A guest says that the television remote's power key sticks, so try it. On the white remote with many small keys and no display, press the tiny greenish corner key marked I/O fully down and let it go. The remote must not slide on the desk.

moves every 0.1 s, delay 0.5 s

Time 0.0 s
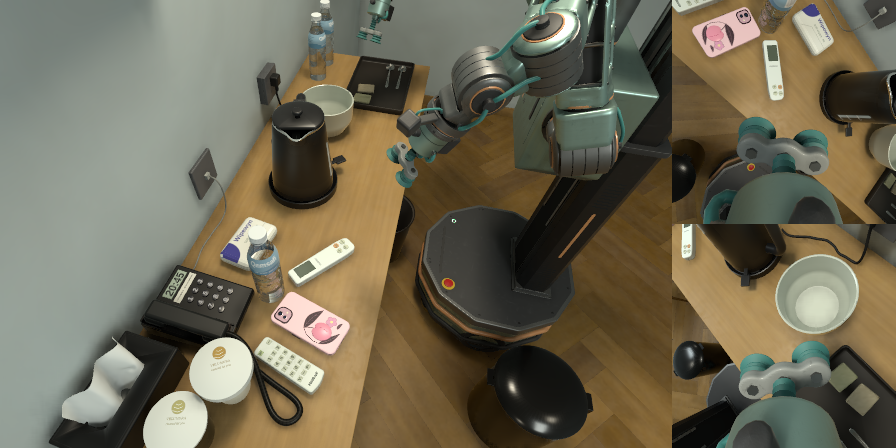C551 R523628508471584454429513569040e610563561 L528614370456589510474477594040e593548421

hold
L495503495501498501500
L486508489502494503500e481506495
L476514480503491505500e471511490
L468520473503489506500e469511481
L466523469503488507500e471511474
L466524467504487507500
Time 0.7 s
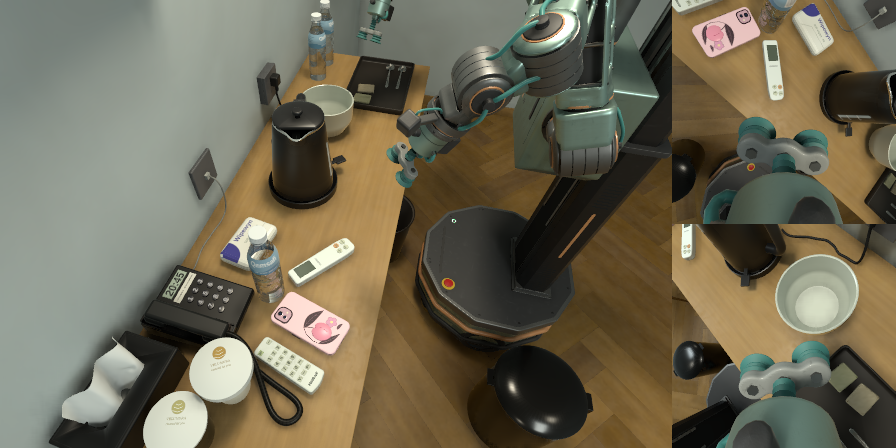C551 R523628508471584454429513569040e610563561 L528614370456589510474476594040e593548421

L467525468504487507500
L467527468503487508500
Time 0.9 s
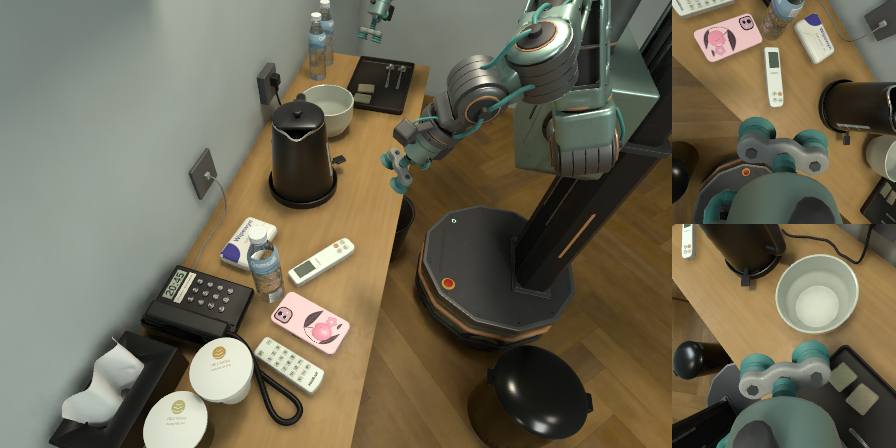C551 R523628508471584454429513569040e610563561 L524616367453588509470474592040e589549420

L467528469503487508500
L468529469503487507500
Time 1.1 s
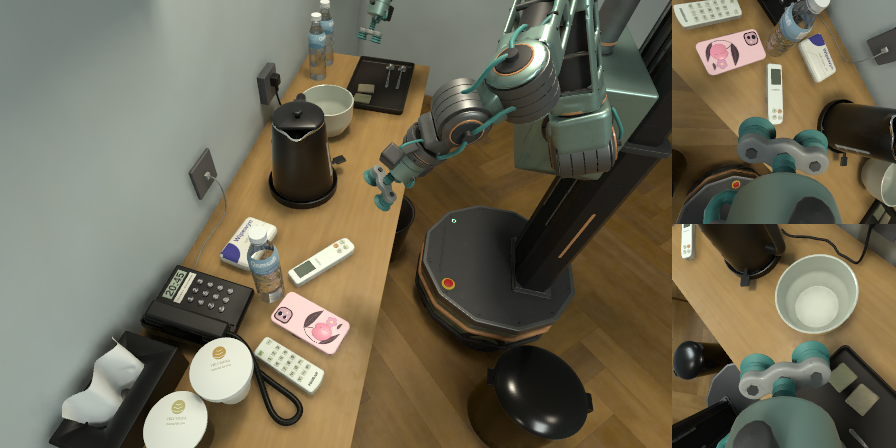C551 R522628508471584454429513569040e610563561 L517620360448585507463470588040e583551416

L469530470503487507500
L468531471504487507500
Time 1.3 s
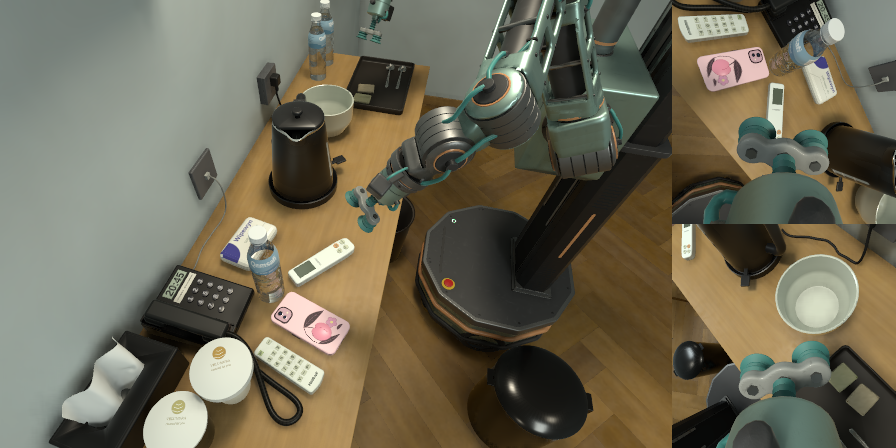C551 R523628508471584454429513569040e610563561 L509626353444583505456466583040e576554409

L467532473504487508500
L468534475503487508500
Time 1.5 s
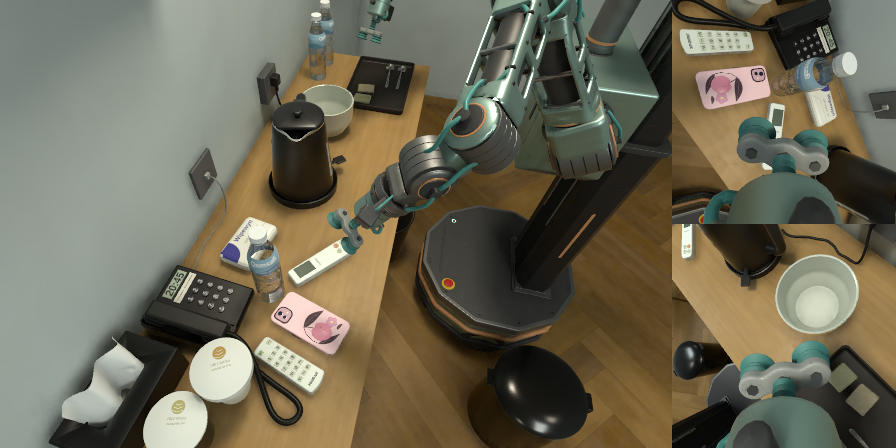C551 R523628508471584454429513569040e610563561 L502632346439579501451461578040e571557403

L468535478503487507500
L467536481503488507500
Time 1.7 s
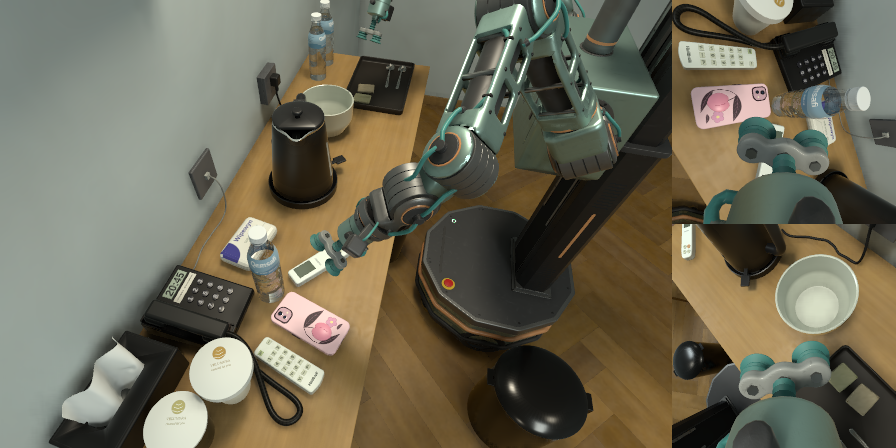C551 R523628508471584454429513569040e610563561 L496638339436577497446457572040e565562397

L468535486503488508500e484530485
L472532491503487508500e487526489
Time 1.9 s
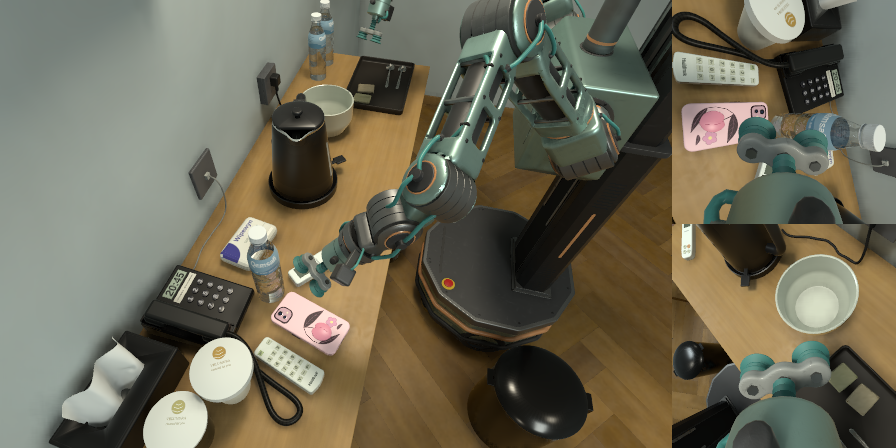C551 R523628508471584454429513569040e610563561 L489645333432573494442452565040e560567391

L478525496503488506500
L484518499502492504500
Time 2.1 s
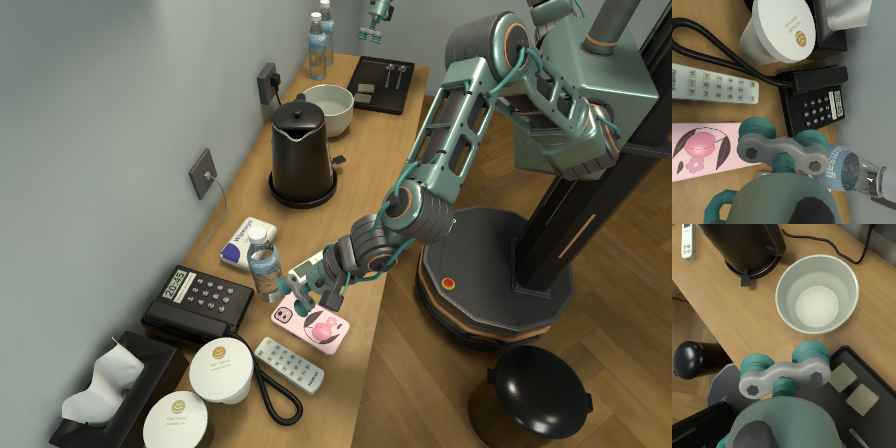C551 R523628508471584454429513569040e610563561 L482653328429570489438447559040e556573387

L490511501501495503500
hold
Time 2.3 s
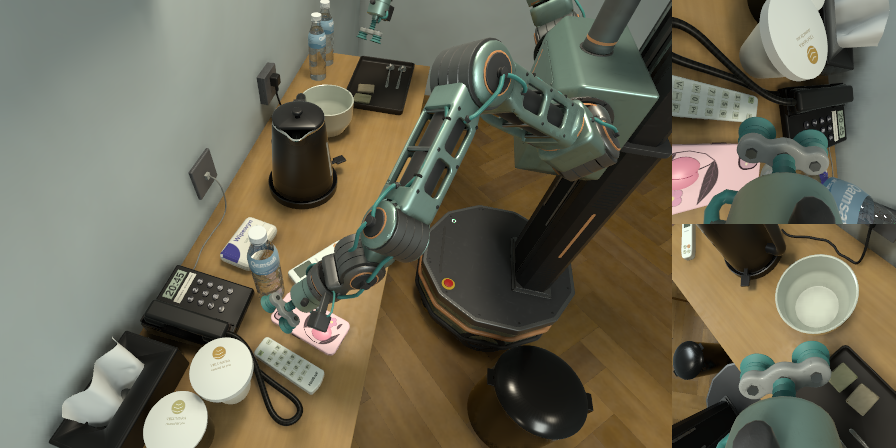C551 R523628508471584454429513569040e610563561 L474660324427567485436443552040e551580383

hold
hold
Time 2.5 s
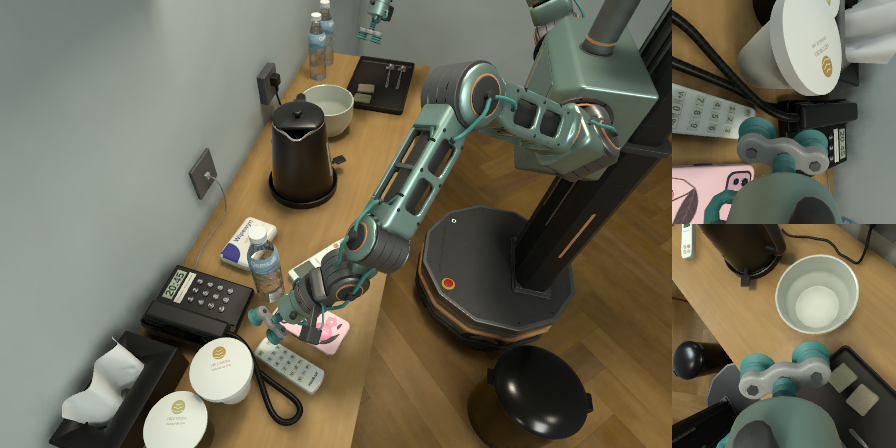C551 R523628508471584454429513569040e610564561 L469667322425563479435438544040e549586380

hold
L494504494
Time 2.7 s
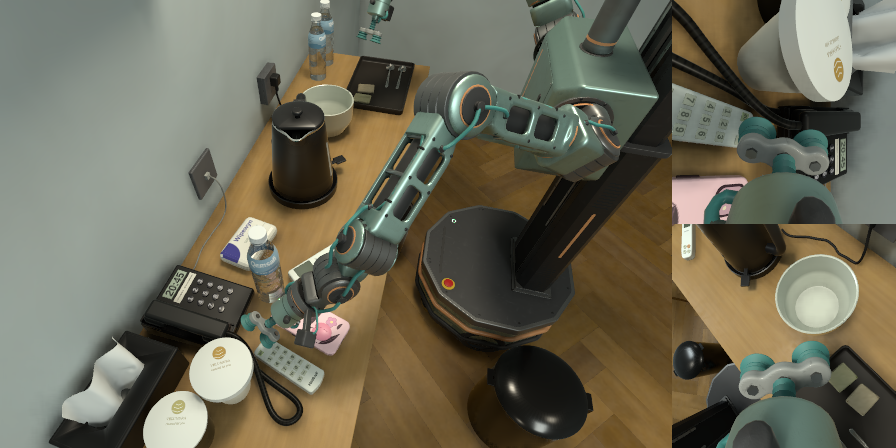C551 R523628508471584454429513569040e610564561 L466670322425562476435436540040e546590380

L488508488
L489510489
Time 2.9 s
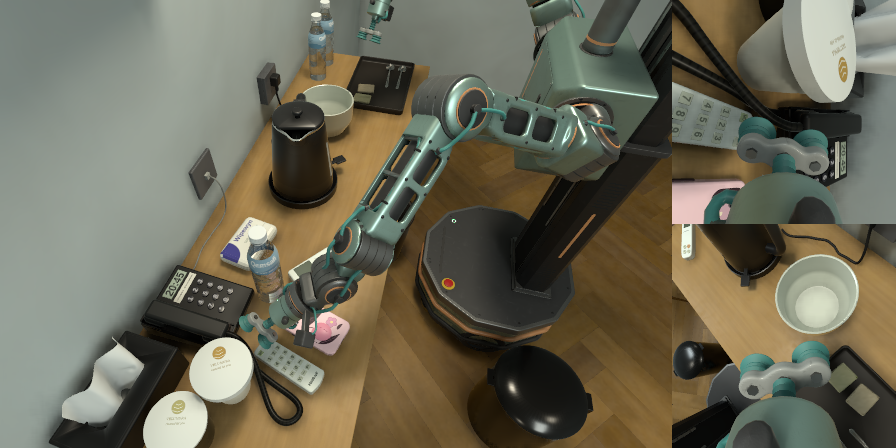C551 R523628508471584454429513569040e610564561 L465671322425561476435435539040e546591380

L493509494
L496506499
L497504500
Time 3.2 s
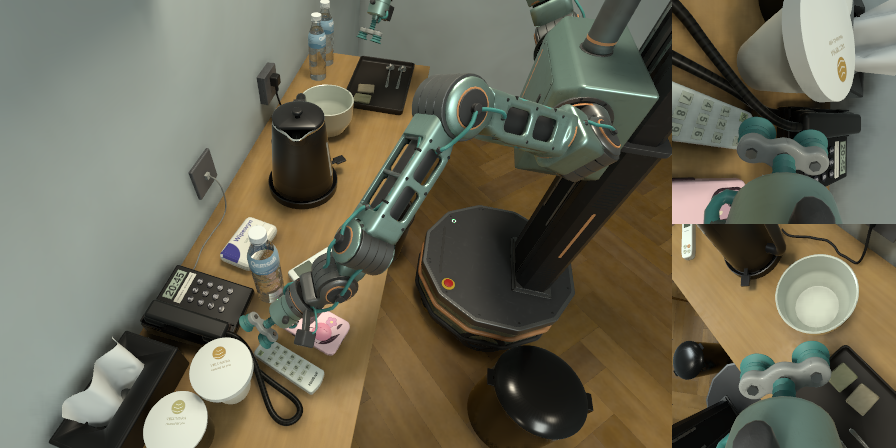C551 R523628508471584454429513569040e610564561 L465671322425561476435435539040e546591380

L498504500
L499504500
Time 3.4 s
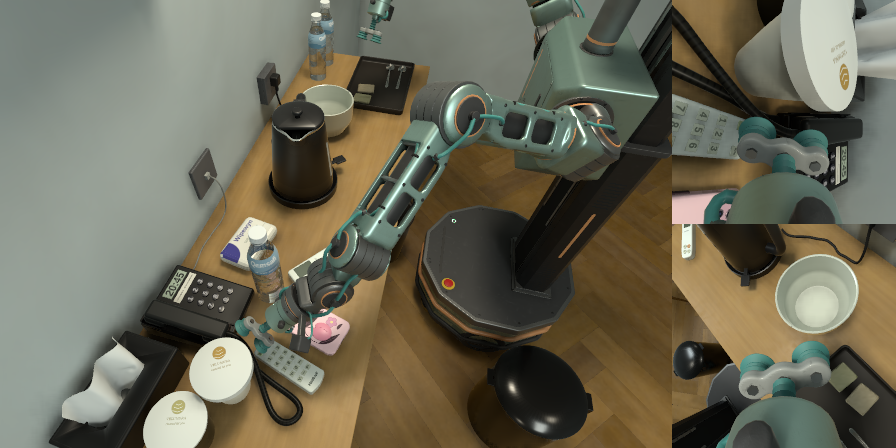C551 R523628508471584454429513569040e610564561 L463673319425561476435436539040e545595378

L499503500
L499503501
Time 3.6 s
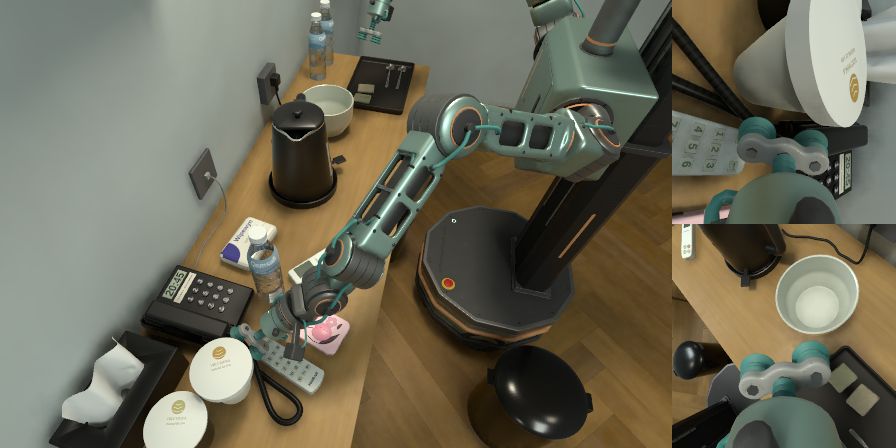C551 R522628508471584454429513569040e610564561 L461675318425561476434435539040e544597376

hold
hold
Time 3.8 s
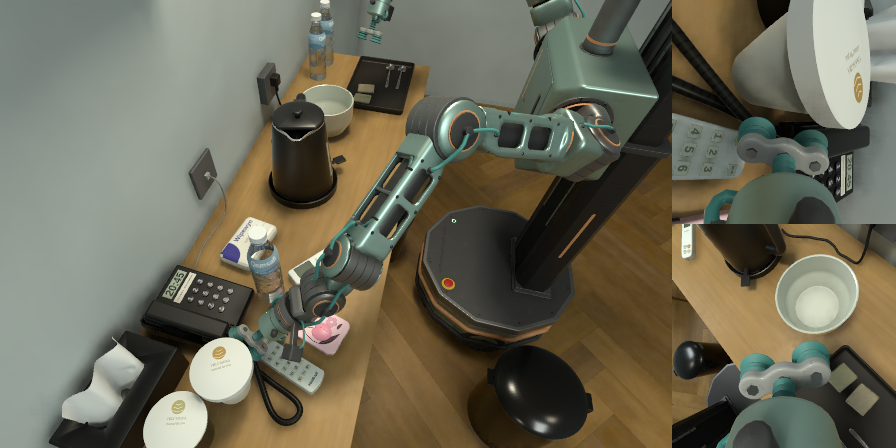C551 R523628508471584454429513569040e610564561 L460676318425561476435435539040e544599376

hold
L501498499
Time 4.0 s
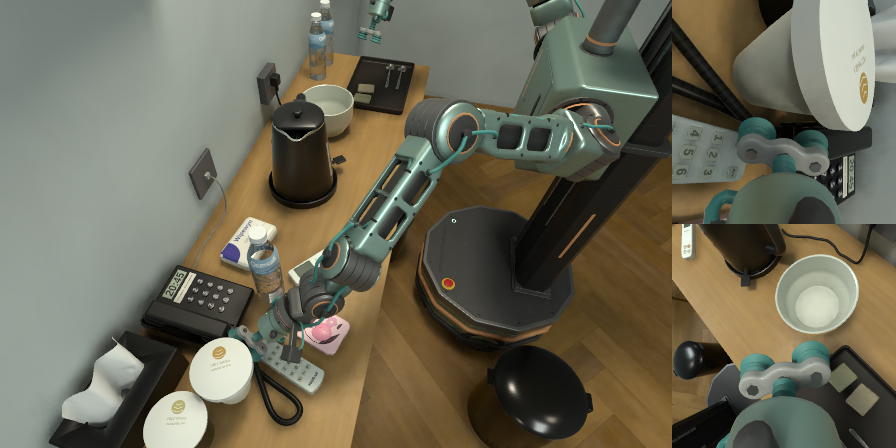C551 R523628508471584454429513569040e610564561 L460677318425561476435435539040e543599376

L502494499
L505488501
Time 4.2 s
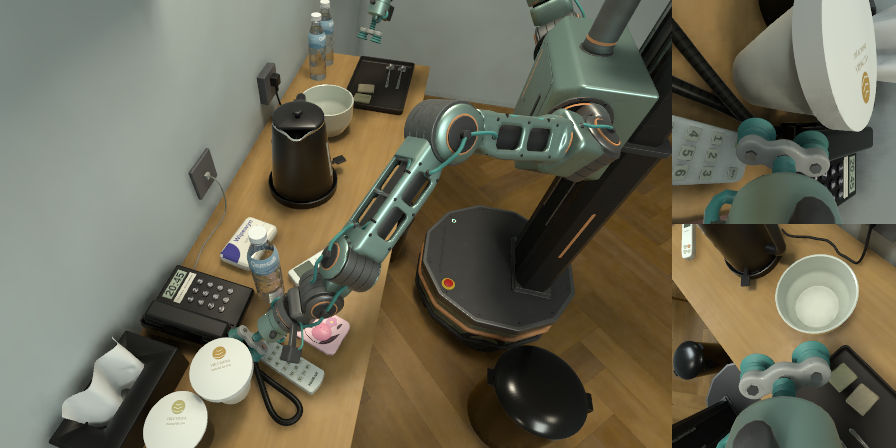C551 R523628508471584454429513569040e610564561 L460677318425561475435435540040e543600376

L509483503
L516478507
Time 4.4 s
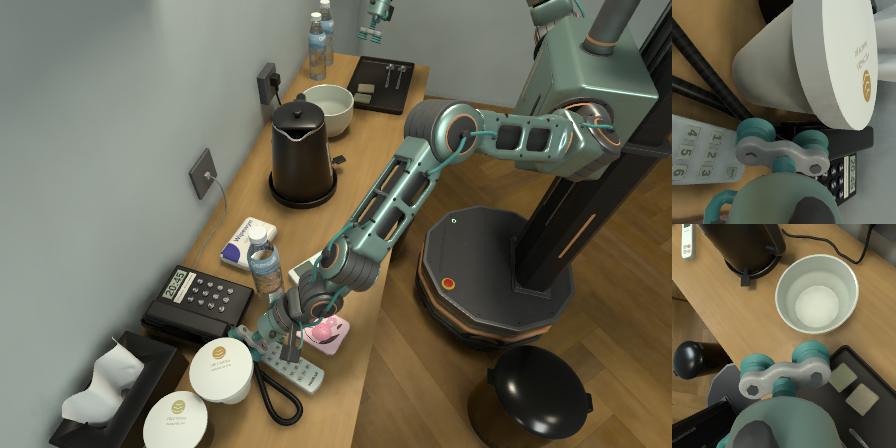C551 R523628508471584454429513569040e610564561 L459677318425561476435435540040e543600376

L521474512
L525473516
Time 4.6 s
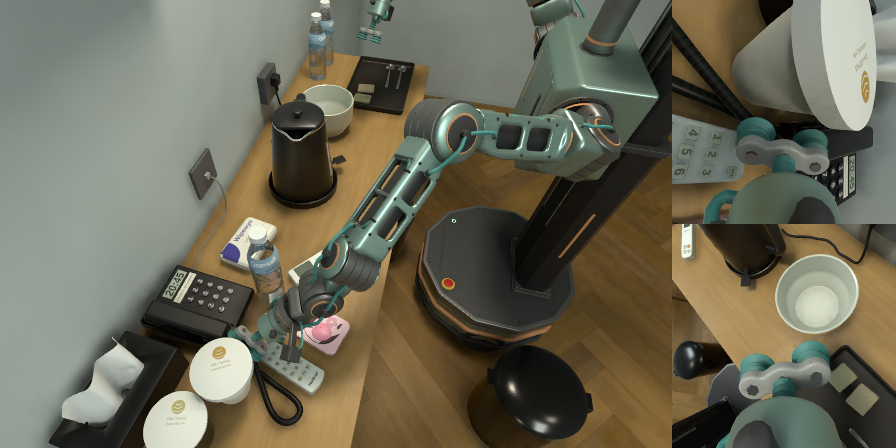C551 R523628508471584454429513569040e610564561 L460676318425561476435436539040e543600376

L526474518
L525476518
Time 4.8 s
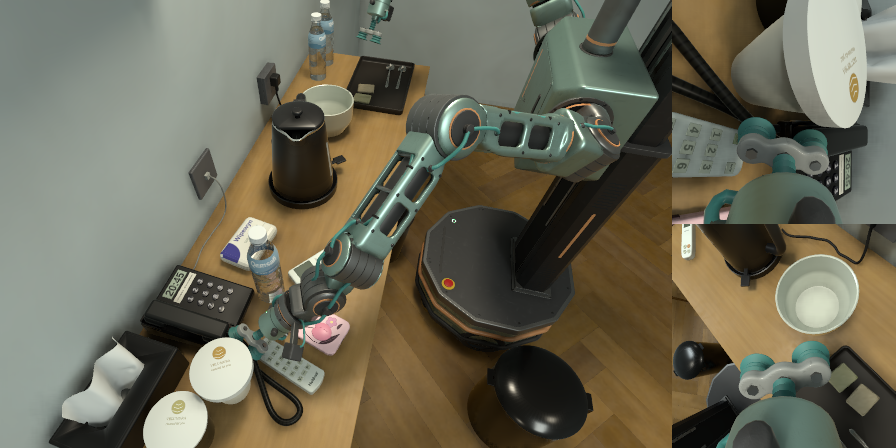C551 R522628508471584454429513569040e610564561 L462673318425561476435435539040e545595377

L523480517
L518485514
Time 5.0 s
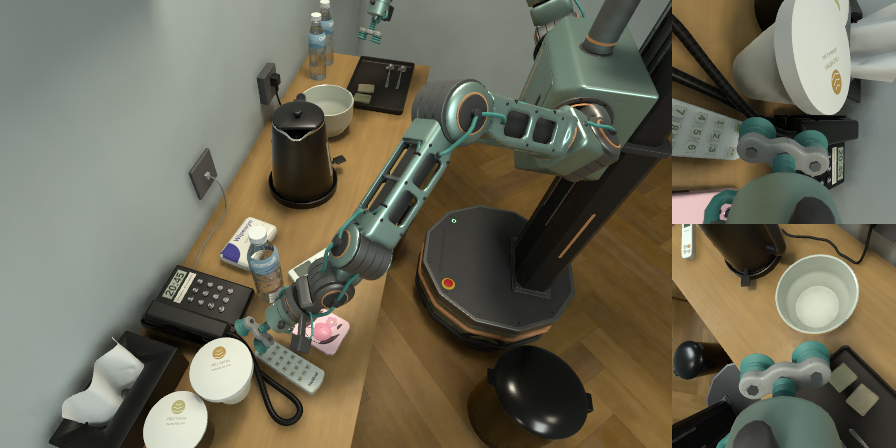C551 R523628508471584454429513569040e610564561 L465669320425561475435435539040e546592379

L512490510
L505495505
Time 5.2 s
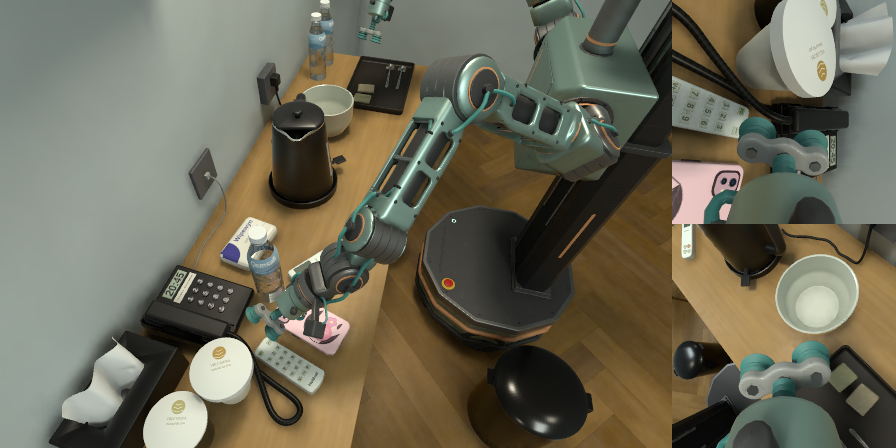C551 R523628508471584454429513569040e610564561 L471663324425561475435435539040e548585383

hold
L500500500
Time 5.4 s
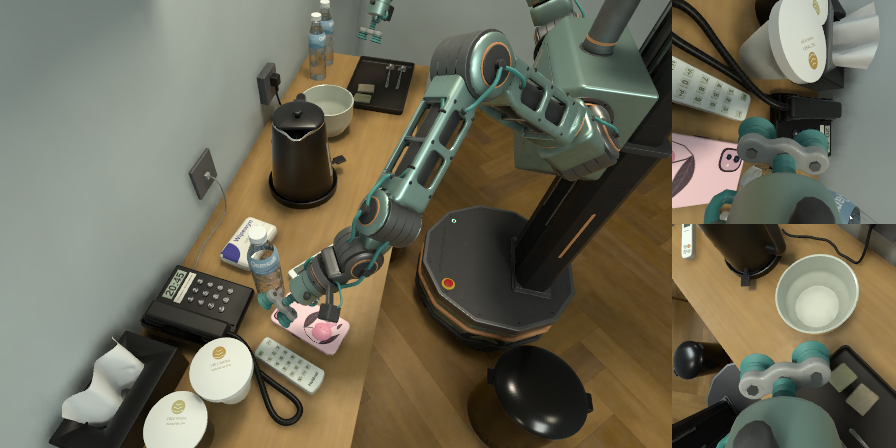C551 R523628508471584454429513569040e610564561 L476658328425561475435435539040e552579387

hold
hold
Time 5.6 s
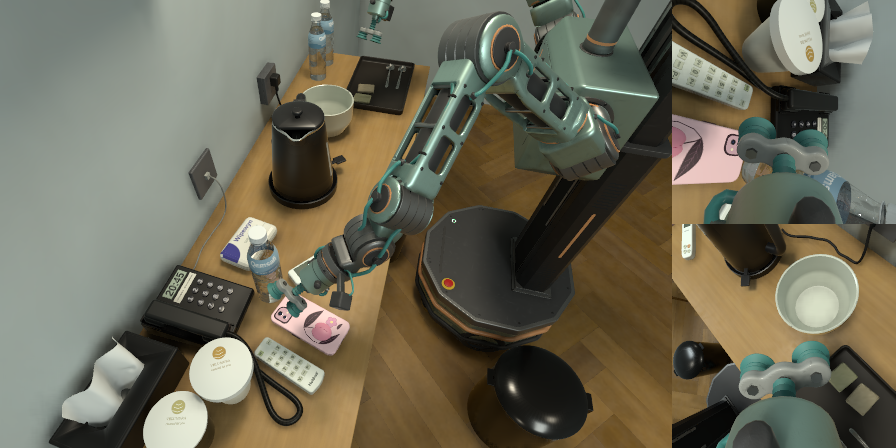C551 R523628508471584454429513569040e610564561 L479655331425561475435435539040e554574391

hold
hold
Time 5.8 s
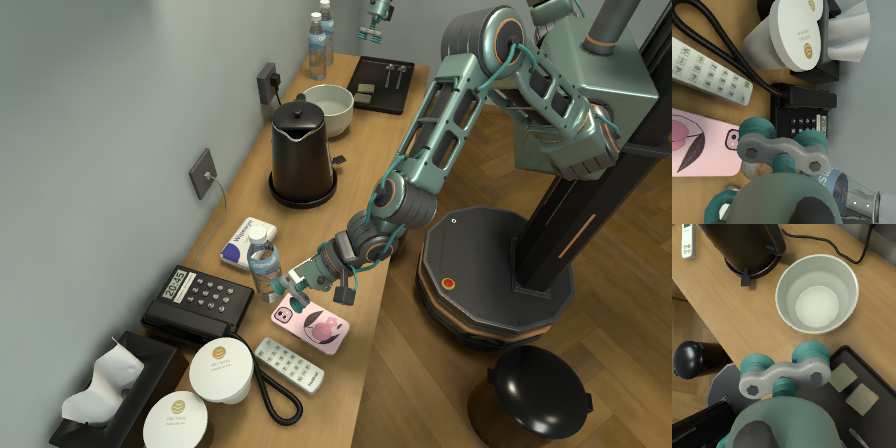C551 R523628508471584454429513569040e610564561 L480654331425561475435435539040e555573392

hold
hold
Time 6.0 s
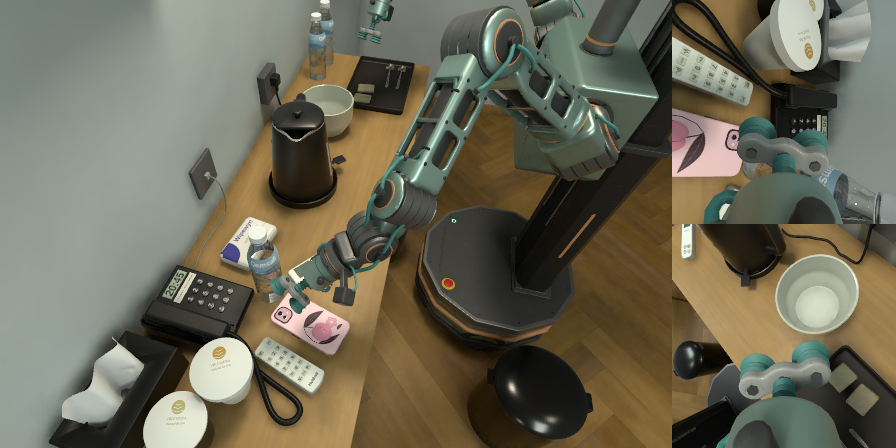C551 R523628508471584454429513569040e610564561 L480654331425561476435435539040e555573392

hold
hold
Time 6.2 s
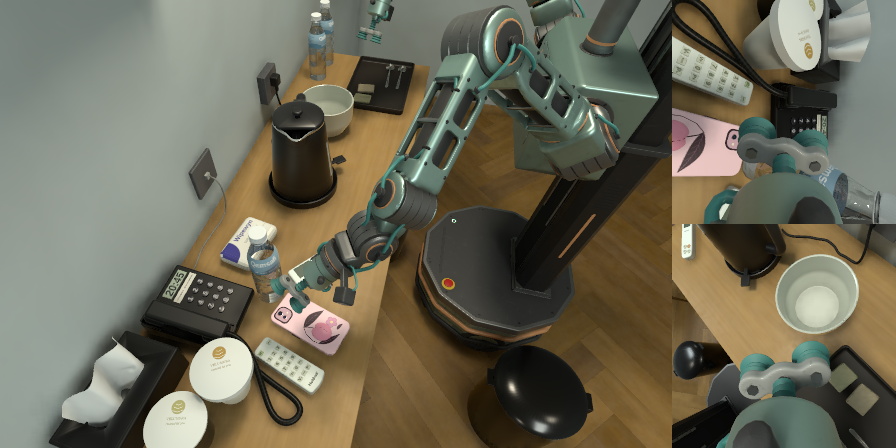C551 R523628508471584454429513569040e610564561 L480654331425561476435435539040e555573392

hold
hold
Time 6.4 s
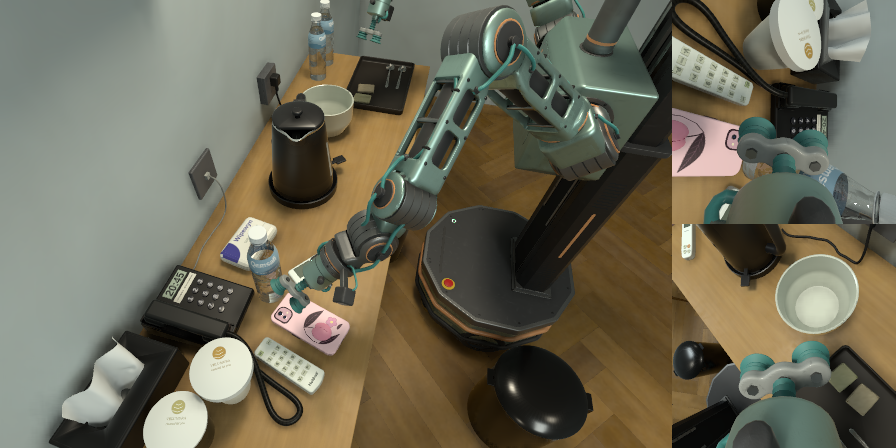C551 R523628508471584454429513569040e610564561 L480654331425561476435435539040e555573392

hold
hold
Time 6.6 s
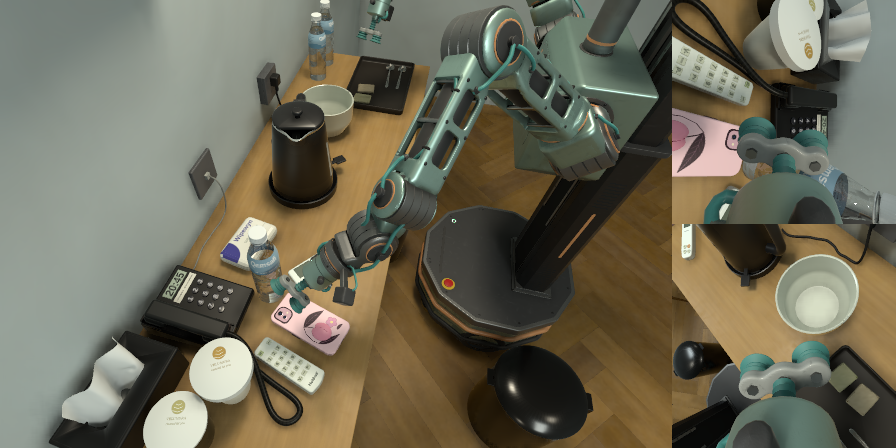C551 R523628508471584454429513569040e610564561 L480654331425561476435435539040e555573392

done
